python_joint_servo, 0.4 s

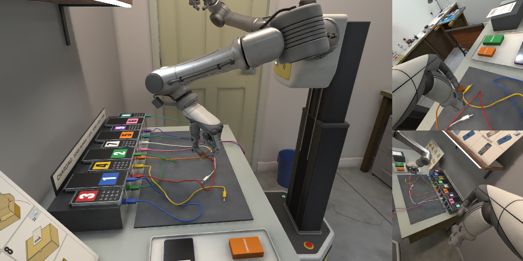R joints 80 68 -27 102 -72 93 -160, 478 -168 519, -13 12 -98, 72 69 -1, 12, tips 16 31 122, 18 71 124, 7 47 80, -11 44 71. L joints 71 79 -87 86 -89 107 -8, 483 503 128, -1 5 -100, 88 -48 -3, 0, tips 18 -39 122, 19 -61 123, 7 -48 68, -11 -46 60. Torso joints 771. Base. Camera 516 1117 487, -1 -91 -41, -100 1 0
right.servo_j([1.402, 1.185, -0.473, 1.777, -1.260, 1.625, -2.793])
right.gripper.move(0.012)
right.move_thumb(0.016, 0.031, 0.122)
right.move_index(0.018, 0.071, 0.124)
right.move_middle(0.007, 0.047, 0.080)
right.move_ring(-0.011, 0.044, 0.071)
left.servo_j([1.236, 1.374, -1.519, 1.495, -1.557, 1.862, -0.135])
left.gripper.move(0.000)
left.move_thumb(0.018, -0.039, 0.122)
left.move_index(0.019, -0.061, 0.123)
left.move_middle(0.007, -0.048, 0.068)
left.move_ring(-0.011, -0.046, 0.060)
torso.move(0.771)
base.move(0.000, 0.000, 0.000)

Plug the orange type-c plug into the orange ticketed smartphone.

right.servo_j([1.404, 1.184, -0.473, 1.775, -1.260, 1.626, -2.793])
right.move_thumb(0.017, 0.030, 0.122)
left.servo_j([1.522, 1.258, -1.732, 1.538, -1.536, 1.843, -0.242])
left.move_thumb(0.021, -0.063, 0.111)
left.move_index(0.024, -0.039, 0.109)
